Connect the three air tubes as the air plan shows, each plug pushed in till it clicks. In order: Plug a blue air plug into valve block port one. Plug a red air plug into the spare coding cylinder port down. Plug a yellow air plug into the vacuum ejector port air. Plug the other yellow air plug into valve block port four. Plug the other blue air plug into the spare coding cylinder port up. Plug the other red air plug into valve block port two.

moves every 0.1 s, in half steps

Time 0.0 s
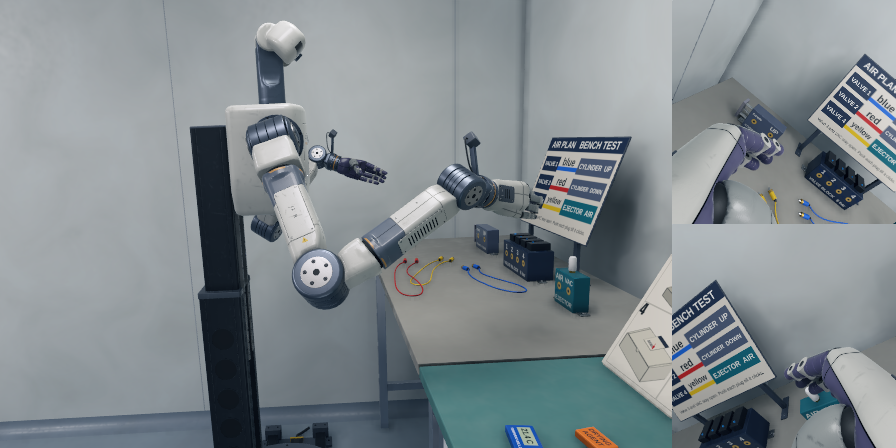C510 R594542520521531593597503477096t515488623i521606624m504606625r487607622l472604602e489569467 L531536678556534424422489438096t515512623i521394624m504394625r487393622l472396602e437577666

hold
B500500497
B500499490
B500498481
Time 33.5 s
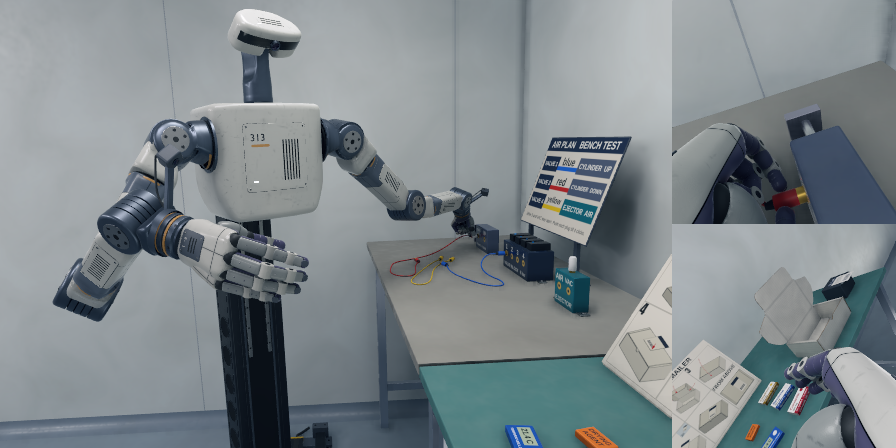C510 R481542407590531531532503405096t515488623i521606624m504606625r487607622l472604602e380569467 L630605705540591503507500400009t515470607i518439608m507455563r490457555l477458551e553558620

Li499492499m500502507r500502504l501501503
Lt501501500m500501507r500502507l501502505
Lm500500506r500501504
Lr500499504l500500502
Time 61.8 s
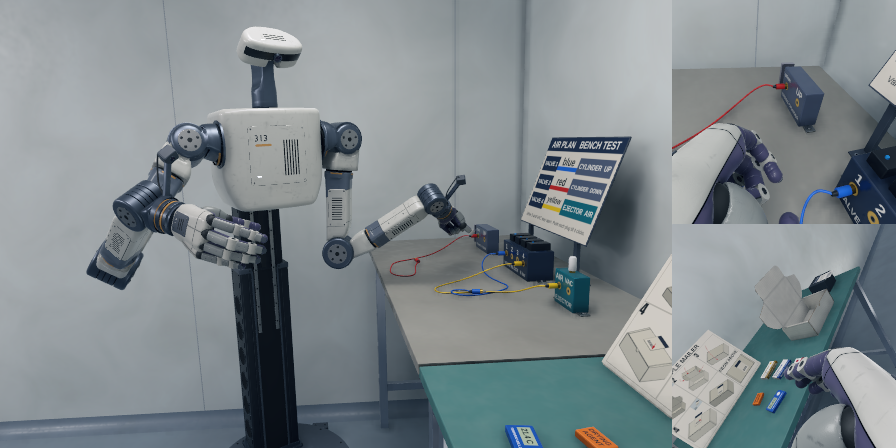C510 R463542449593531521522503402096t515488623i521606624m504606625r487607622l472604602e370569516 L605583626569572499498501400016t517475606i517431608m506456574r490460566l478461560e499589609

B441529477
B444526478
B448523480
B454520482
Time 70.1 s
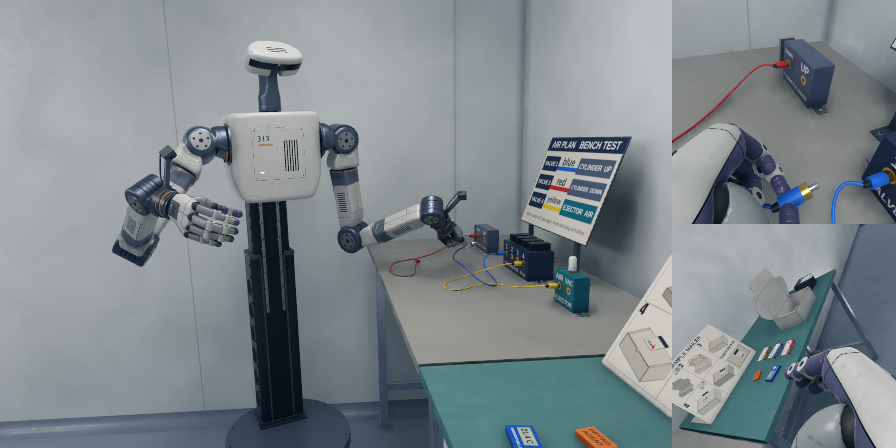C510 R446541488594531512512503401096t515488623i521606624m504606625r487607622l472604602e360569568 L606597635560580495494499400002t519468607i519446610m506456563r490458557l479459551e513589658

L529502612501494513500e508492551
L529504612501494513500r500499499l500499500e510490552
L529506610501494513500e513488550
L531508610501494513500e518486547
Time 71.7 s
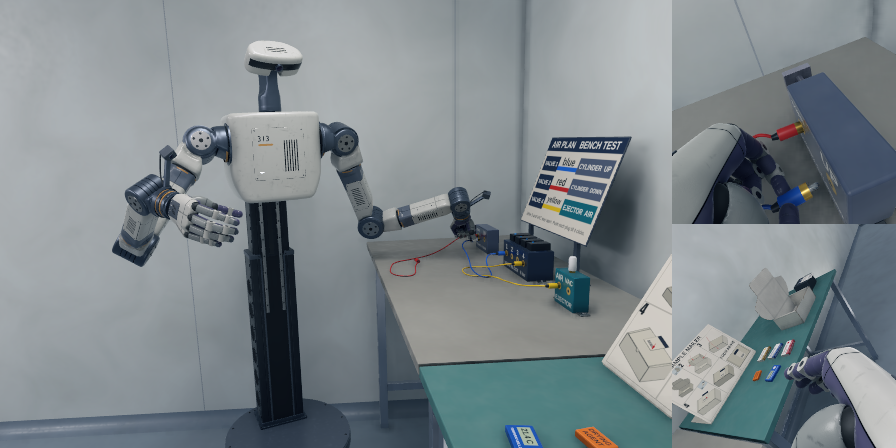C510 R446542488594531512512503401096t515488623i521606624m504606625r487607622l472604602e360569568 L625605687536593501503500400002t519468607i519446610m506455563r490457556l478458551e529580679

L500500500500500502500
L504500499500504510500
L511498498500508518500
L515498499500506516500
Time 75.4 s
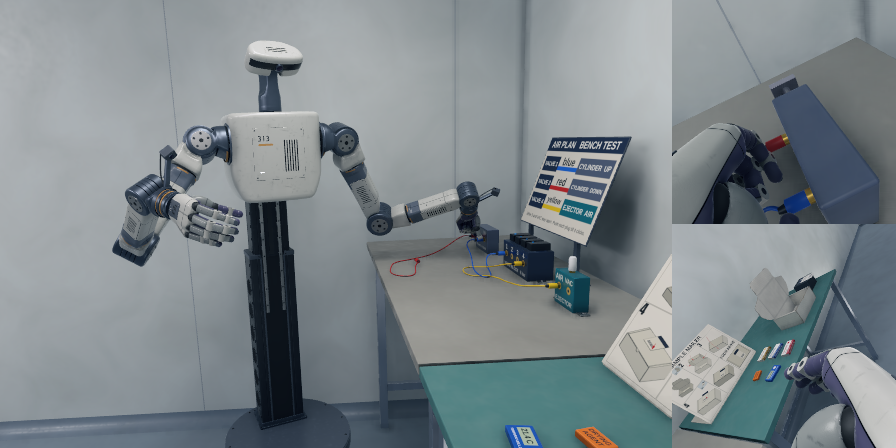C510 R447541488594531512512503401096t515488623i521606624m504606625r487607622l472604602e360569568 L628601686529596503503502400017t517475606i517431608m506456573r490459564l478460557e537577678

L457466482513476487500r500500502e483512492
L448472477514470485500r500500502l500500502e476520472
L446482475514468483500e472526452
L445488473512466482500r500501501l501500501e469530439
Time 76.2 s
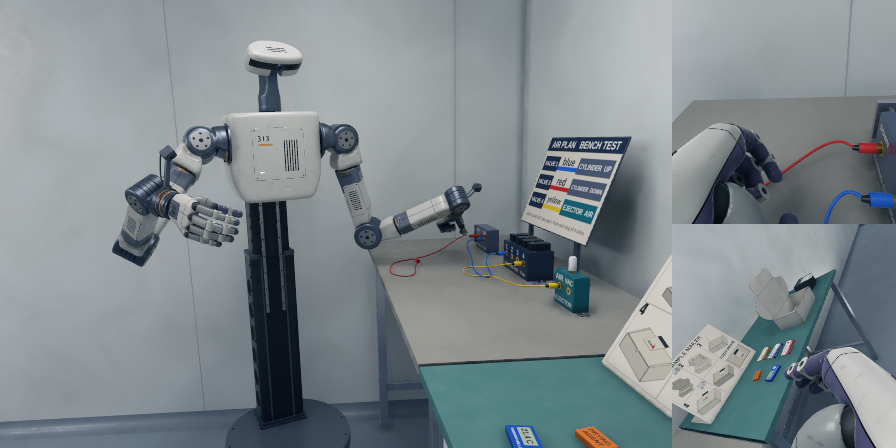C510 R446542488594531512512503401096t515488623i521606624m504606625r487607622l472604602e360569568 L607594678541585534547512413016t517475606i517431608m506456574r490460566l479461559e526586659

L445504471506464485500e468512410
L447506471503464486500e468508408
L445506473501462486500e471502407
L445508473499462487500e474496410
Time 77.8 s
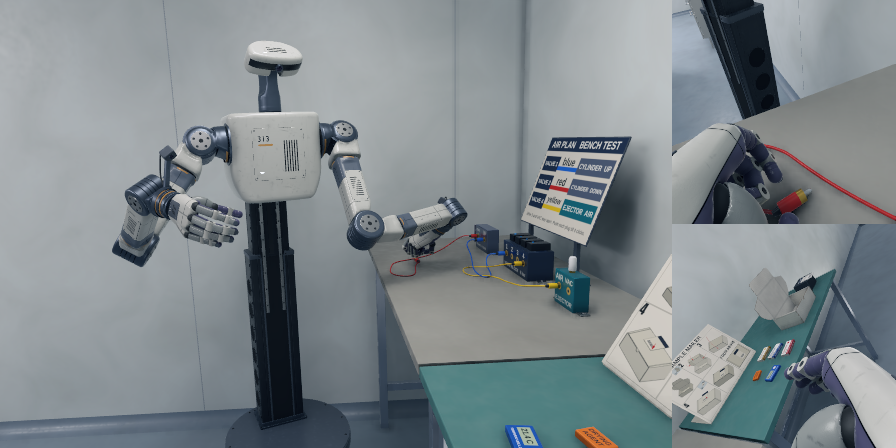C510 R446542488594531512512503401096t515488623i521606624m504606625r487607622l472604602e360569568 L569609659504589546600498495016t517475606i517431608m506456574r490460566l479461559e519572600

L496518499493484504500e535476482
L498508500497492503500
hold
L500500500
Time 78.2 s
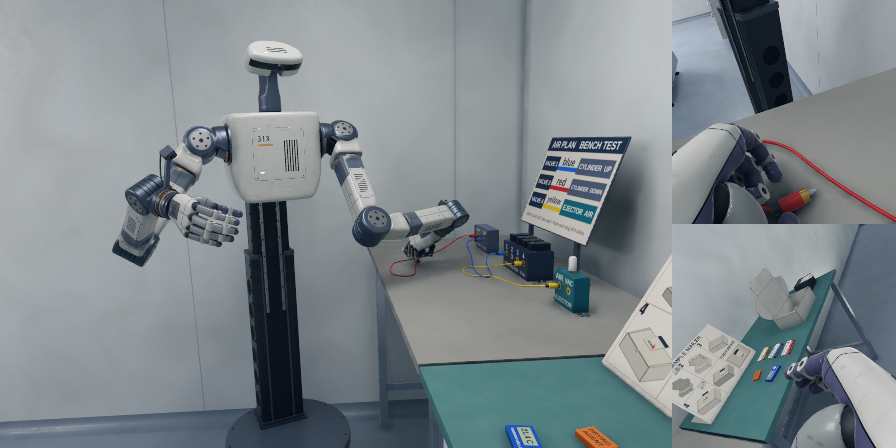C510 R446541488594531512512503401096t515488623i521606624m504606625r487607622l472604602e360569568 L568611659499590544600500501016t517475606i517431608m506456574r490460566l479461559e523569598

hold
L500504500
L495512503499500498500e500492490
L492522506e504486484
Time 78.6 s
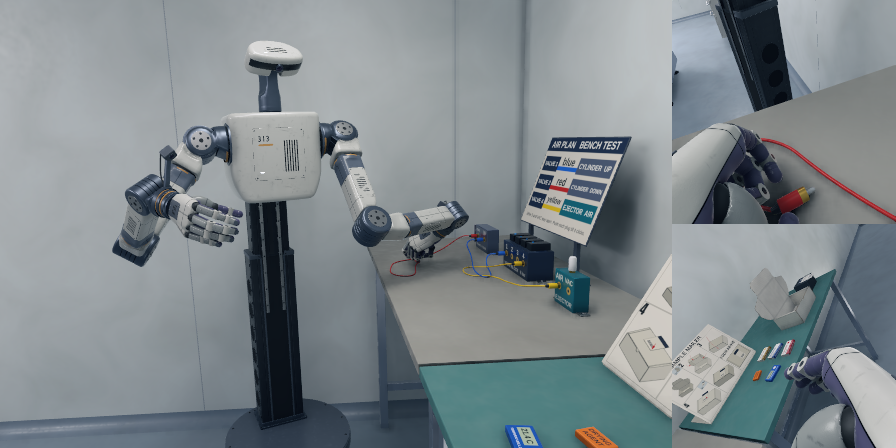C510 R447542488594531512512503401096t515488623i521606624m504606625r487607622l472604602e360569568 L568612659500590544600500501016t517475606i517431608m506456574r490460566l479461559e523569597

L493528504e506484485
L498526501e506490491
L500516500e503494495
L500506500
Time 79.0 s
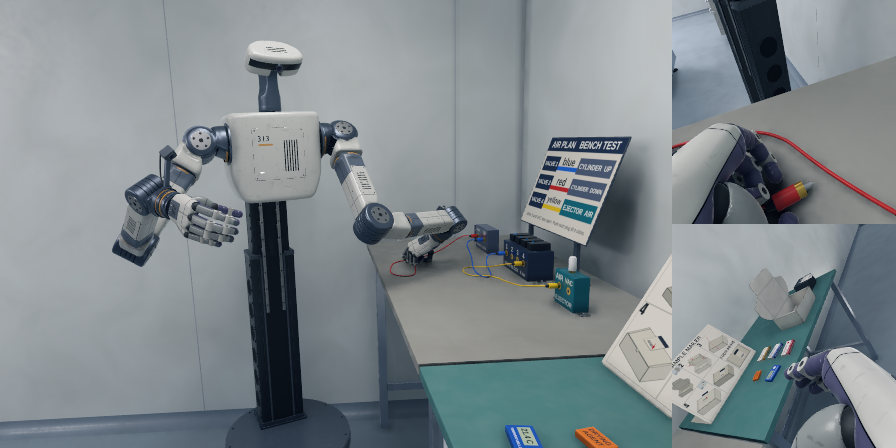C510 R446542488594531512512503401096t515488623i521606624m504606625r487607622l472604602e360569568 L567616660500590544600499501016t517475606i517431607m506456574r490460566l479461559e524567595

hold
hold
L500502500t500495501i500504501
L500502500500500502500e508490492
Lt500496500i500505500e511486488
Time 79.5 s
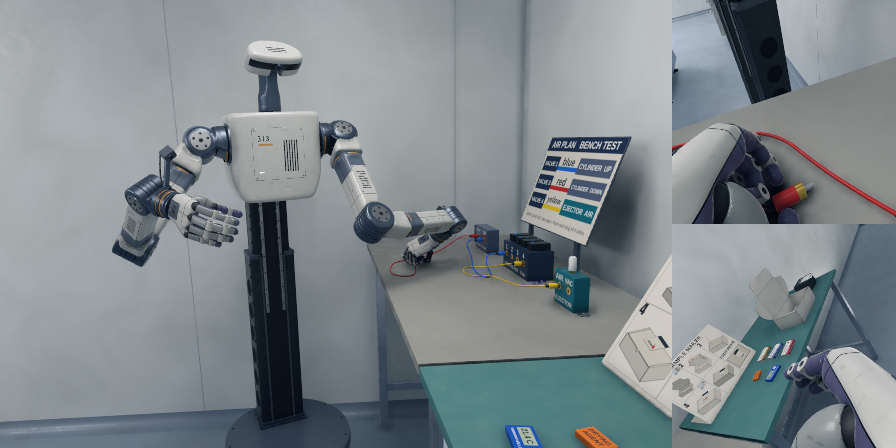C510 R446542488594531512512503401096t515488623i521606624m504606625r487607622l472604602e360569568 L567616660500590544600500501011t518471607i517435608m506456574r490460566l479461559e525566594

Lt500498500i501505500e511484488
Li501505500e509486490
Lt500498500i501505500
Lt499497500i500505500e508492494
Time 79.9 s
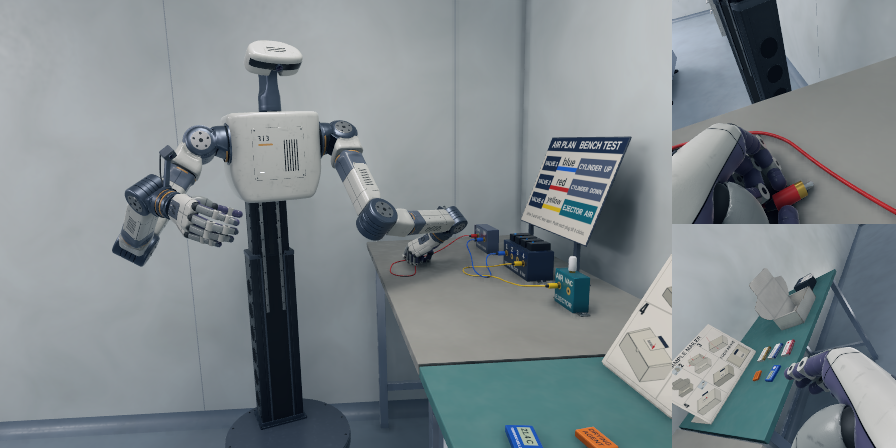C510 R446542488594531512512503401096t515488623i521606624m504606625r487607622l472604602e360569568 L567616660500590544600500501006t518469606i519440608m506456574r490460566l479461559e527563592

Lt499496500i500505500
Lt500499500i499500500
L500504500t500498498i500503498m500500499r500500499
Lt500495497i501506496m500500497r500500497l500500497
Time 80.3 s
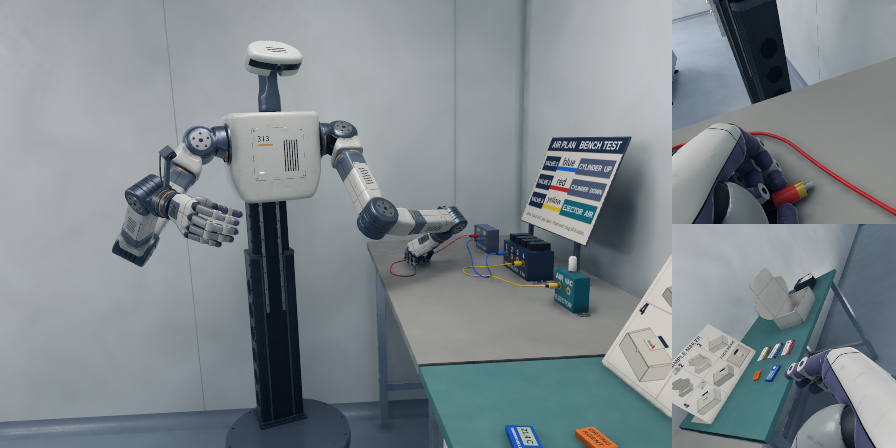C510 R446542488594531512512503401096t515488623i521606624m504606625r487607622l472604602e360569568 L567616660500590544600500501003t518467606i518442607m506456574r490460566l479461559e527562592

L500498500500502500500t501490495i502510494
L502488499502504500500t501487494i502513493m500500497r500500497e500490490
L505472495508510500500t501490495i502511494m500500497r500500497l501499498e495476476
L509454490513518497500t501493497i500508496m500500497r500500497l501499498e477482476
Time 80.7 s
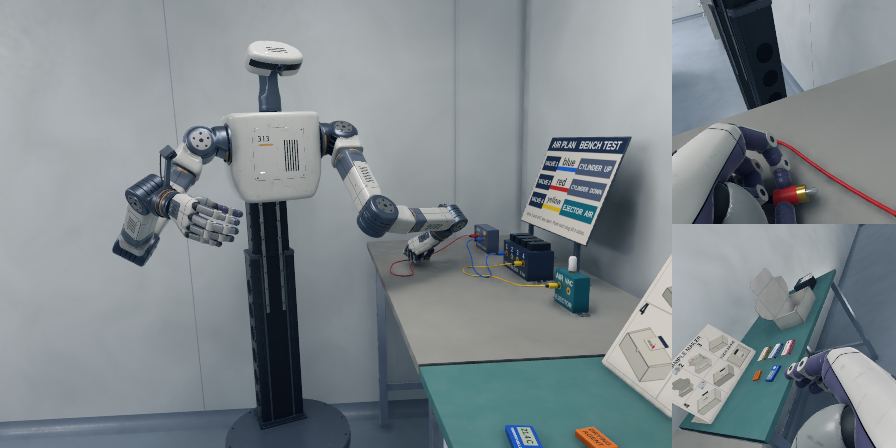C510 R447541488594531512512503401096t515488623i521606624m504606625r487607622l472604602e360569568 L568613659502589546600500496001t517466605i521443607m506456569r490460562l479460556e527560590

L516446483519524498500t502495498i497506497m500500497r500500497l501499498e459494480
L524448475523528499500m500500497r500500497l500500498
L532458469523530499500t501494497m500500497l500500498
L539466464522532501500t501495497m500500497r500499497l500500498
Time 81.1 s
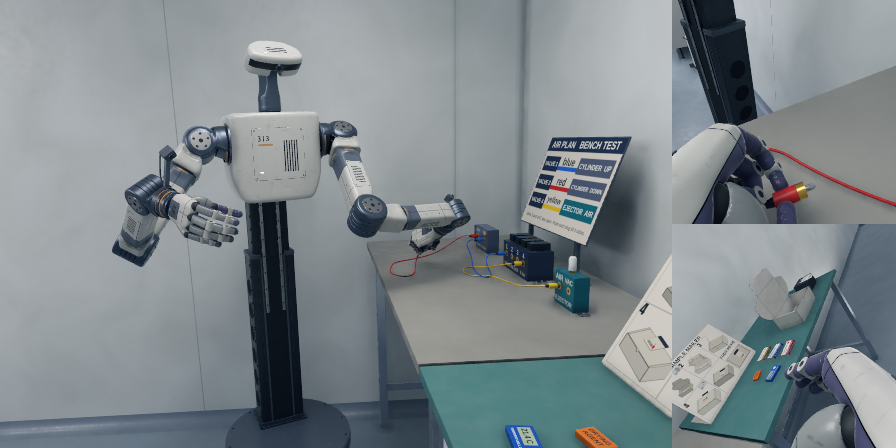C510 R446542488594531512512503401096t515488623i521606624m504606625r487607622l472604602e360569568 L573603655513581557597501477002t518466606i519443608m507456566r490460559l479460553e519559586

L542474463522534503500m500500497l500499498
L544480463521534505500m500499498
L546486462519534505500m500499498r499499499
L548490462519532507500
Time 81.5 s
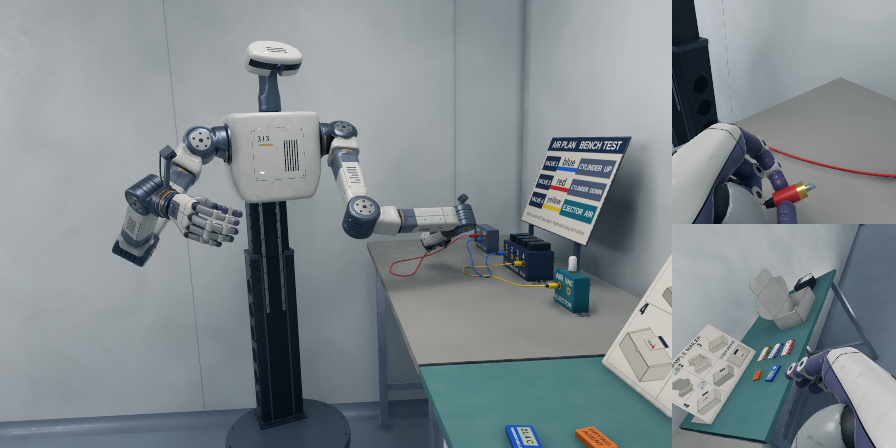C510 R446541488594531512512503401096t515488623i521606624m504606625r487607622l472604602e360569568 L583599647524573564589509456002t518466606i519443608m507455563r490459557l478459551e515560586

L550492461516534510500e493522519
L550496461516534512500r500498499e496536534
L550498463514534511500e500544543
L550500464511534513500t501493497i501508496e505542547
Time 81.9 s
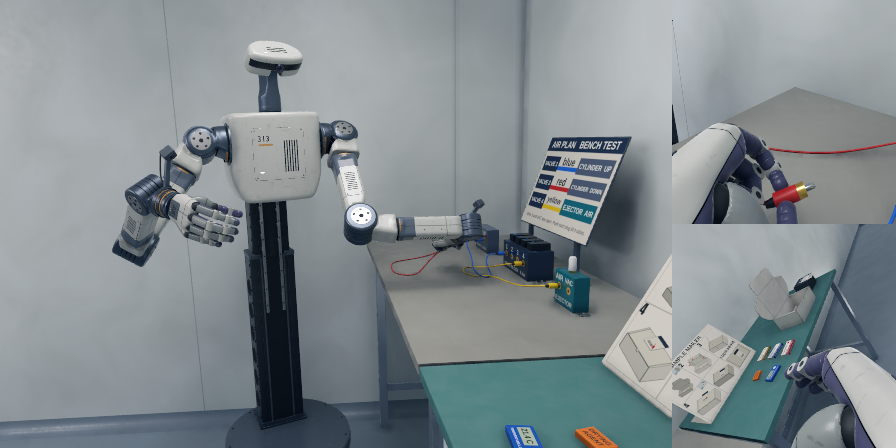C510 R446542488594531512512503401096t515488623i521606624m504606625r487607622l472604602e360569568 L593597639534569564575521438002t518466606i519443608m507455562r490457556l478459551e515566592

L550502464509534514500t501491496i501510495e510536545
L550504464507534516500t501490495i501511494e514532544
L551506465505536515500t501491496i501510495e518530543
L553508467502536517500t501493497i502508496e522526544
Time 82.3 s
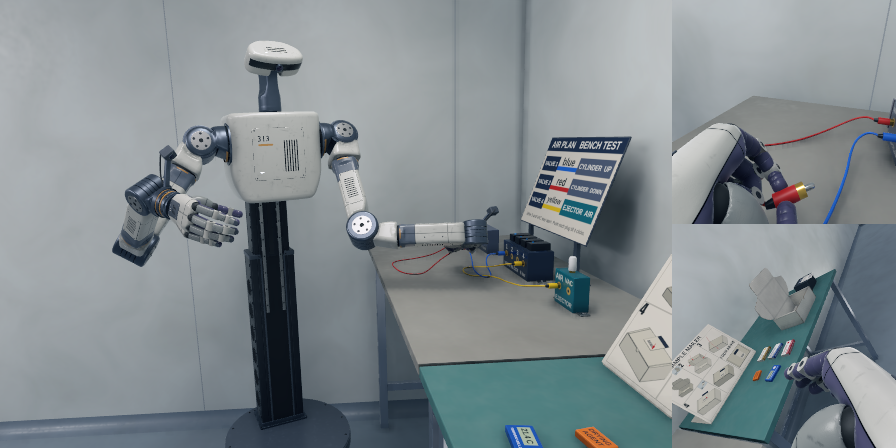C510 R446542488594531512512503401096t515488623i521606624m504606625r487607622l472604602e360569568 L604598632541570559556532423002t518466606i518443608m507455562r490457556l478459551e517573600

L553508467500536518500t501491496i502509495e527522541
L552510469500534518500t501490495i502511494e526512529
L554512472496534518500t502488494i502512493e524508520
L556514472494534517500t502489494e523502516
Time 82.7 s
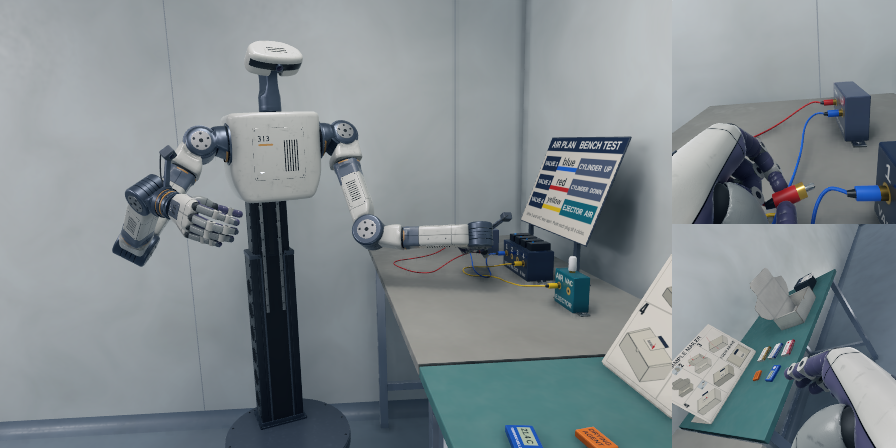C510 R446542488594531512512503401096t515488623i521606624m504606625r487607622l472604602e360569568 L615601626544576548532536413002t518466606i518443608m507455562r490457556l478459551e523576607

L555514476492534517500t502488494
L552516481490534518500t502487493i503513492
L546516486488532516500t502486493i503514491
L534514494489526512500
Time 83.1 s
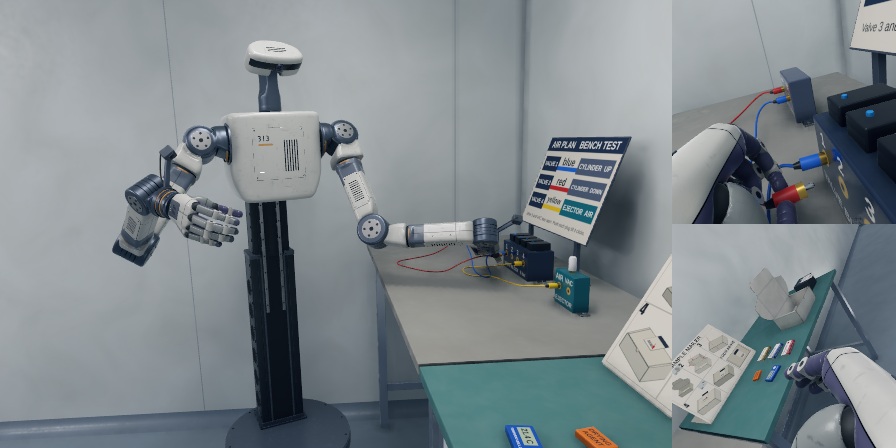C510 R446541488594531512512503401096t515488623i521606624m504606625r487607622l472604602e360569568 L625604622544584533508533406002t518466606i519443608m507455562r490457556l478459551e527575609

L521510499492518508500
L508504500t502488494i503512492
Lt501493496i502508495l500499499
Lt500495498i501506497
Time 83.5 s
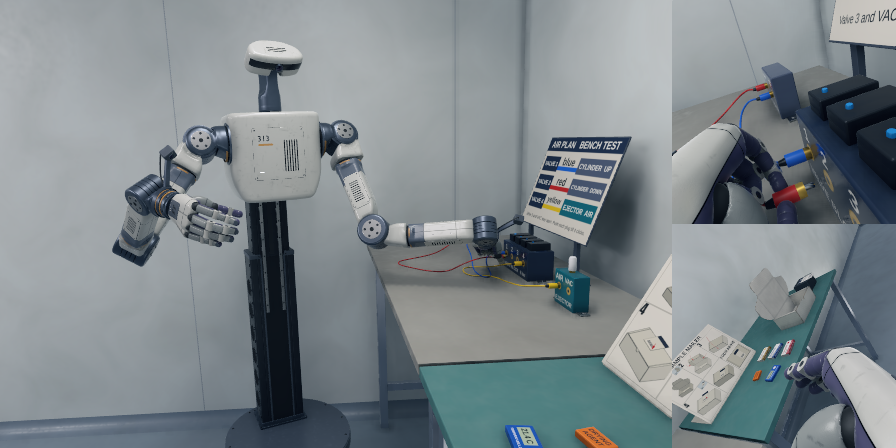C510 R446542488594531512512503401096t515488623i521606624m504606625r487607622l472604602e360569568 L626605621543586528502530405002t518466606i519443608m507455562r490457556l478458551e527576609

hold
Li501507496
L504500501500500502500t501495497
L512498501501502506500
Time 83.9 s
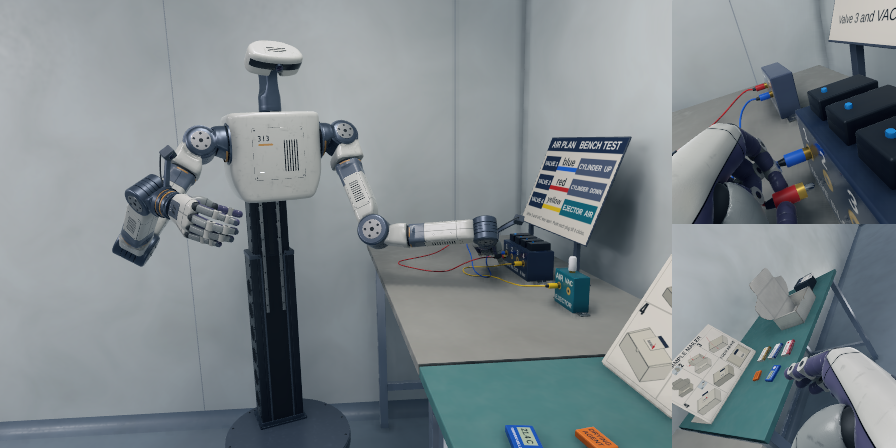C510 R446542488594531512512503401096t515488623i521606624m504606625r487607622l472604602e360569568 L627605621543586528501530405002t518466606i518443608m507455562r490457556l478458550e527576609

L518498500501504506500
L518500500
L515502499
L510500500
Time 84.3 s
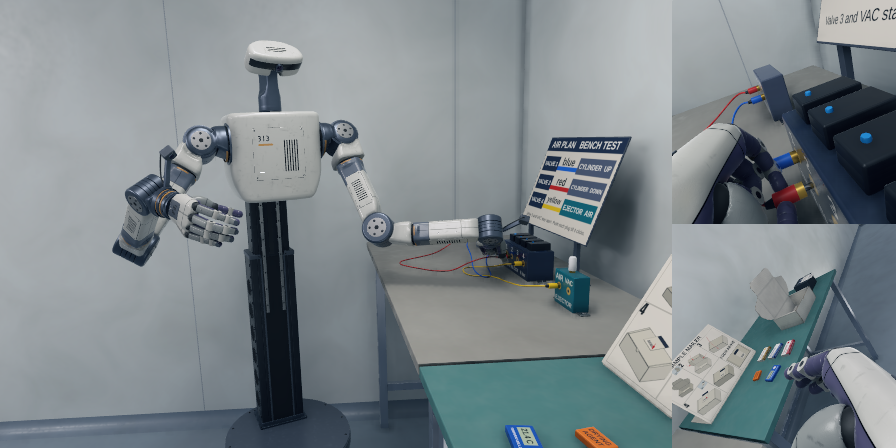C510 R446541488594531512512503401096t515488623i521606624m504606625r487607622l472604602e360569568 L630605621541587528499531405002t518466606i518443608m507455562r490457556l478458550e530574609

L508498500
Lt501493497i502509495
Lt501492496i502510494
Lt501490495i502511493
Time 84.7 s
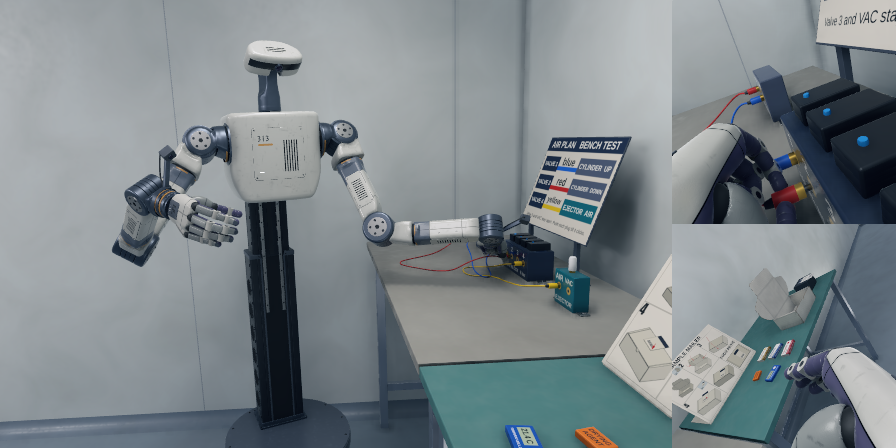C510 R446541488594531512512503401096t515488623i521606624m504606625r487607622l472604602e360569568 L630605621541587528499531405002t518466606i518443608m507455562r490457556l478458550e531574609

Lt502489494i503513492
Lt503485492i504516490l500501501
L508502500t503481490i504519487
L515502499t503481489i504519486
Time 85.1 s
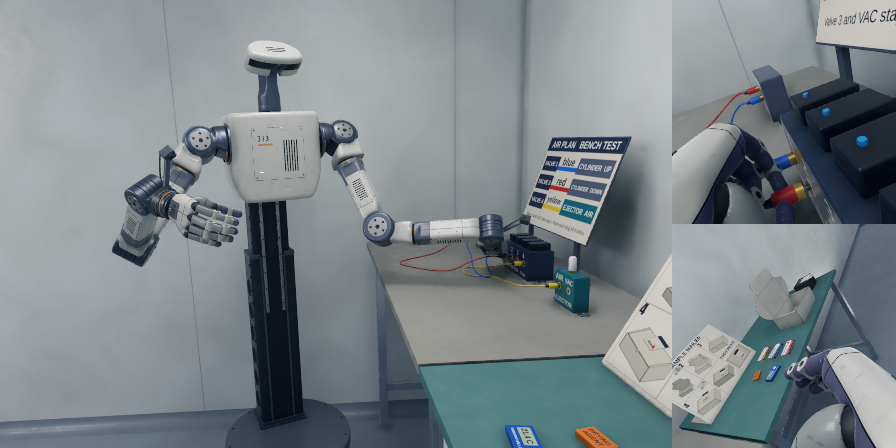C510 R446541488594531512512503401096t515488623i521606624m504606625r487607622l472604602e360569568 L631605621541587528499531405001t517465605i519443607m507455562r490457556l478458551e531574609

L519500498t504480489i505521486
L521500499
L523502497
L527502498
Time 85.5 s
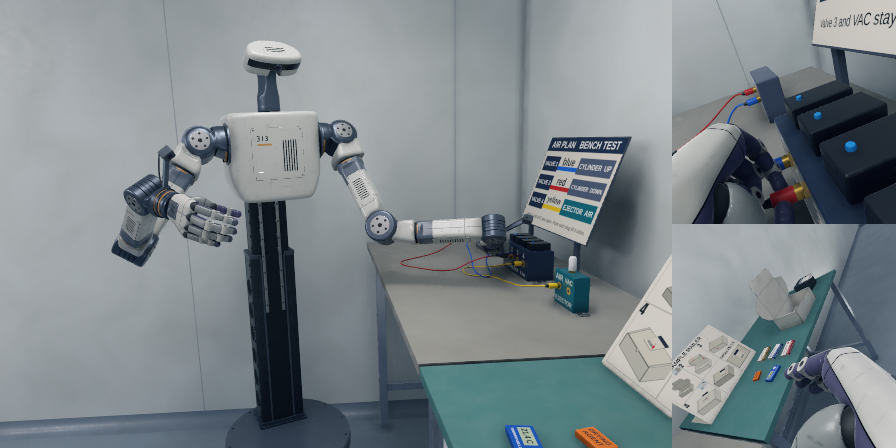C510 R446541489594531512512503401096t515488623i521606624m504606625r487607622l472604602e360569568 L632605621541587528499531405001t517465605i518443608m507455562r490457556l478459551e534573609

L523502499
Lt504480488
L510500500
L500500502
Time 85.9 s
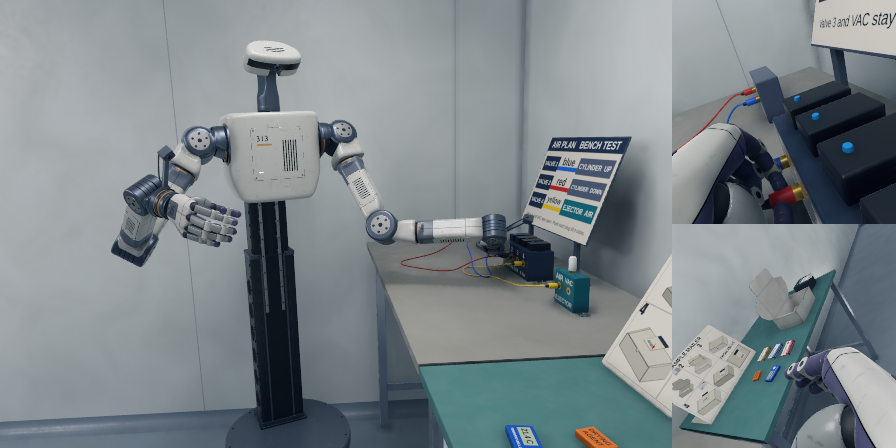C510 R446541488594531512512503401096t515488623i521606624m504606625r487607622l472604602e360569568 L633605621541587528499531405001t516465605i518443608m507455562r490457556l478459551e534573609

L498500501
L498500501
hold
Lt503481489i504519487
Lt502485491i503515490m500499499r500499499l500499499
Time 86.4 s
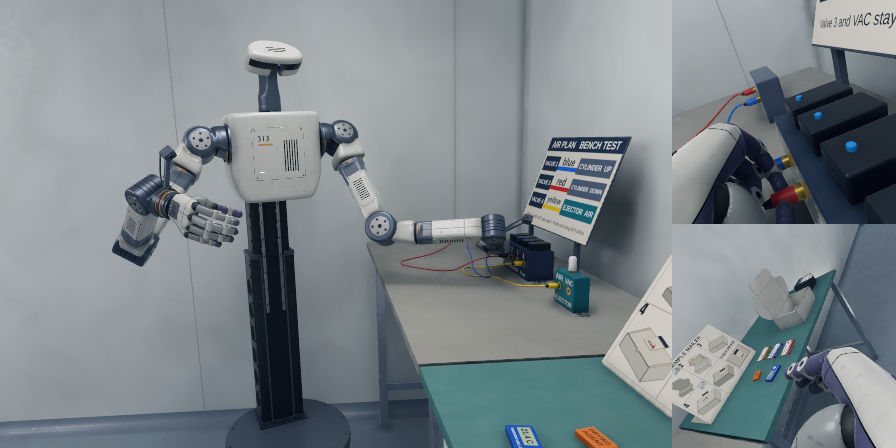C510 R446542488594531512512503401096t515488623i521606624m504606625r487607622l472604602e360569568 L632605621541587528499531405001t517465606i519443608m507455562r490457556l478459551e533574610

Lt501492496i502508495r500500499
L502500500t500499500i500501500m500501500r500501500l500500501
L504500501t500502500i499498500m500501501r500500501l500501501
L504500501t500504500i499497500
Lt499510500i498489499m500500503r500501502l501501502
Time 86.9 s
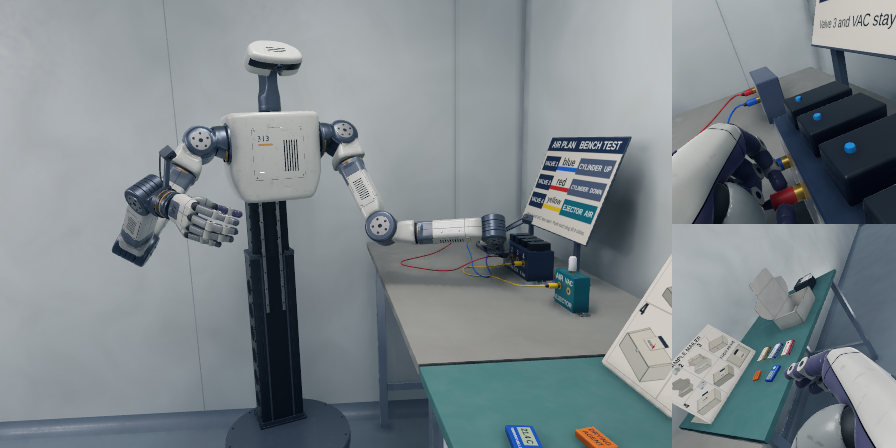C510 R446542488594531512512503401096t515488623i521606624m504606625r487607622l472604602e360569568 L632605621541587528499531405006t517469606i518440608m507455563r490457556l477459551e533573610

L502500500t500511501i498488499m500501506r500503503l501502503
Lt500506500i499492499m500500507r500504505l502503504
L498498500t501500500i500498500m500500506r500501506l501501505
L498488500i500501500m500500506r500500505
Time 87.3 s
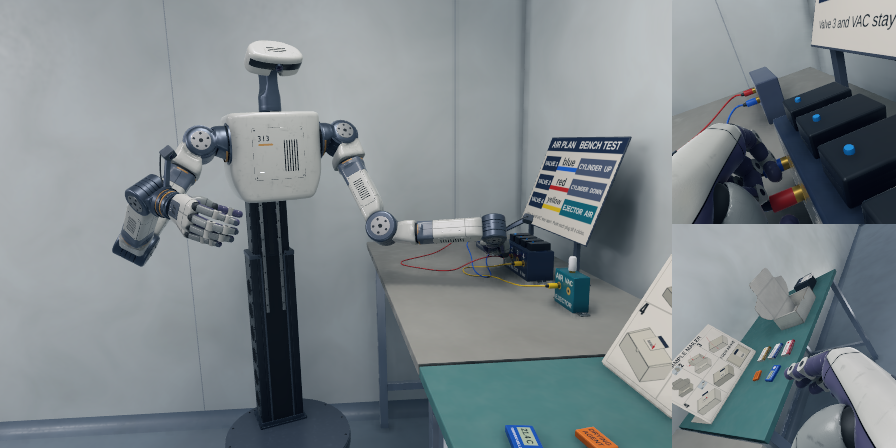C510 R446542488594531512512503401096t515488623i521606624m504606625r487607622l472604602e360569568 L633605622541587528499531405018t517476606i517430608m507456570r490460561l479461556e533573610

L494476499503500497500l500499503
L486460499506500491500r500500502l500500502
L474450498510500486500r500500502
L462448497510500484500
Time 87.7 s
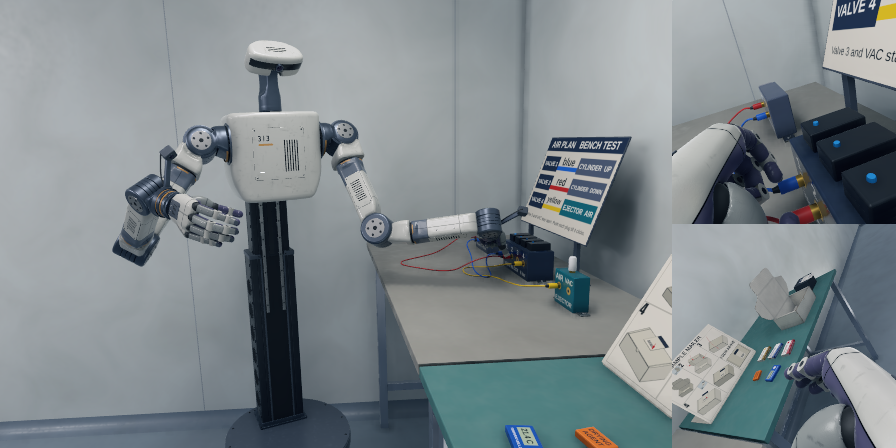C510 R447542488594531512512503401096t515488623i521606624m504606625r487607622l472604602e360569568 L630598621545584530501534406016t517475606i517431608m507456574r490460565l478461559e530575609

L451452497512500484500
L445458497512500484500
L443464497512498482500m500500501e458528531
L439470498510498482500e467534554
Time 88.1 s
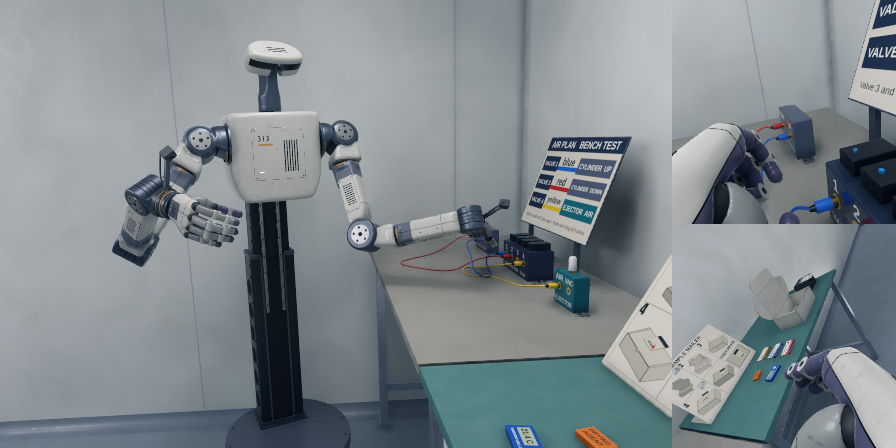C510 R446542488594531512512503401096t515488623i521606624m504606625r487607622l472604602e360569568 L618588621555574538506542409016t517475606i517431608m507456574r490460566l478461559e520579612

L439474498512500484500e474534566
L443480499512500484500e477526560
L451486499510500484500e477518544
L471494499507500489500
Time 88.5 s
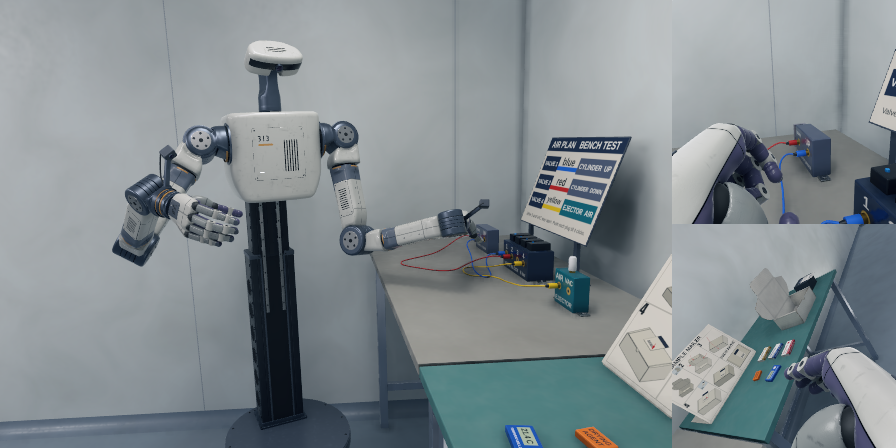C510 R446541489594531512512503401096t515488623i521606624m504606625r487607622l472604602e360569568 L608583621563565542510547412016t517475606i517431608m507456575r490460566l478461559e515585623

L488498499
hold
hold
hold
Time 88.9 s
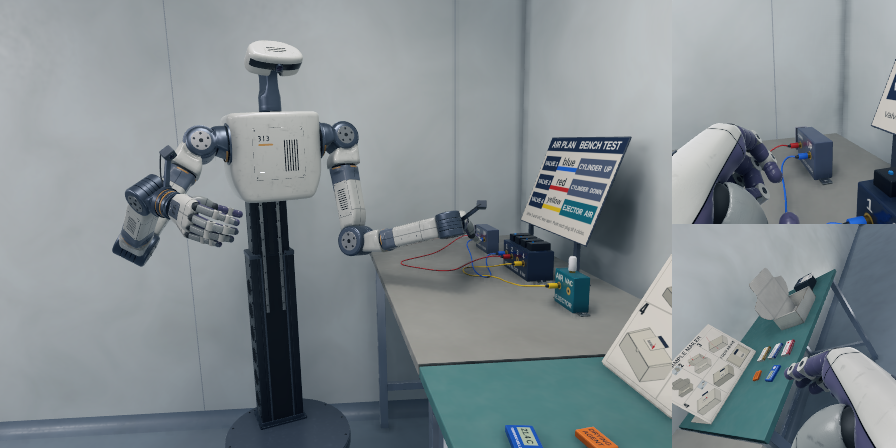C510 R446542488594531512512503401096t515488623i521606624m504606625r487607622l472604602e360569568 L607583621564564543511548413016t517475606i517431608m507456575r490460566l478461559e513585624

hold
hold
hold
hold
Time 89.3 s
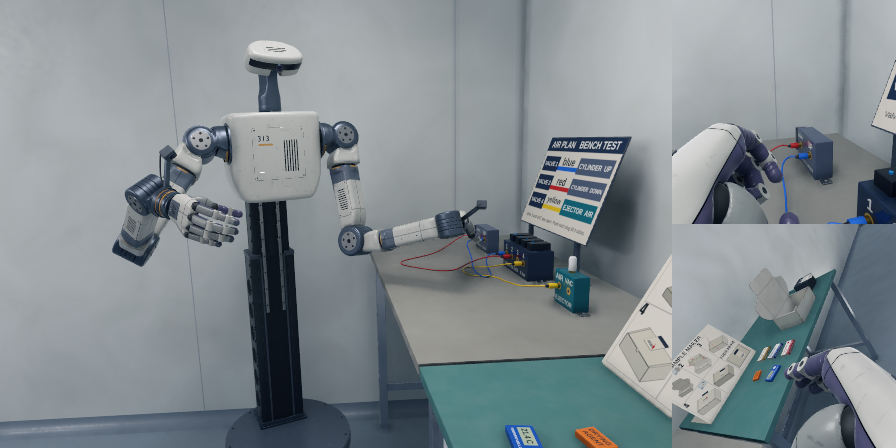C510 R446542488594531512512503401096t515488623i521606624m504606625r487607622l472604602e360569568 L607583621564564543511548413016t517475606i517431608m507456575r490460566l478461559e513585624

hold
hold
hold
hold
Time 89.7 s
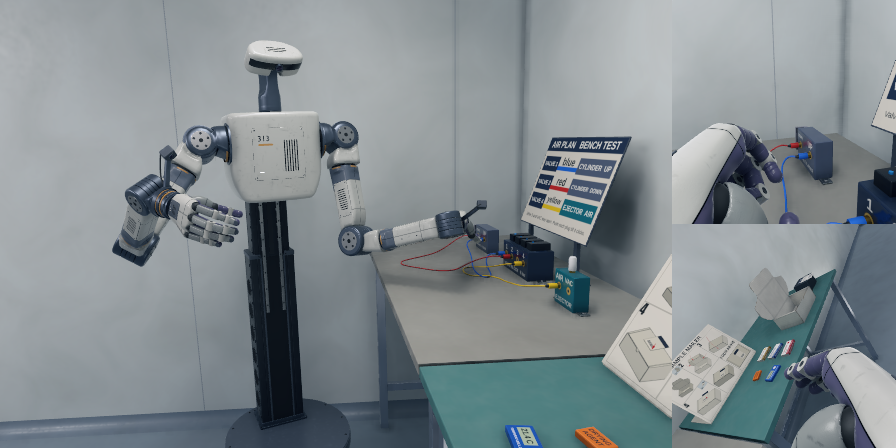C510 R446542488594531512512503401096t515488623i521606624m504606625r487607622l472604602e360569568 L607583621564564543511548413016t517475606i517431608m507456575r490460566l478461559e513585624

done
